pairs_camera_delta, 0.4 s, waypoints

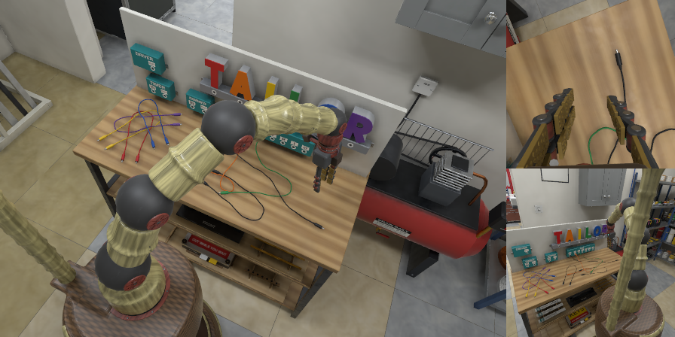R 239 48 1236, 4 65 75, -67 58 -46, 46. Base. Camera 1164, 9 -57 -82

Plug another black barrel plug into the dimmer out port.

position x=-10 y=+107 z=+15 rotation rx=+1.6 ry=-6.3 rz=-6.5
